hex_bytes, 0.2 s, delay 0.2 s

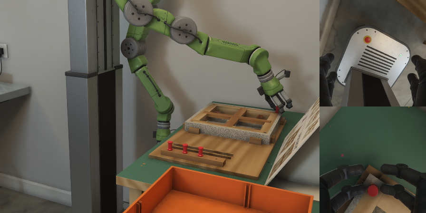R 502 427 1481, 53 85 9, 16 0 -99, 23, tips 18 -19 131, 18 20 130, -18 19 131, -18 -20 131. L 28 737 1668, -2 98 -18, 2 -18 -98, 126, tips 18 74 147, 18 -74 147, -18 -74 147, -18 74 147. Base. Camera 1308, 1 28 96, 100 -2 0

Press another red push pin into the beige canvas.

8767FE73C800800800D11800800800800800800800800800800800800800800800800800800000800800800800800800800800800800800800800800800
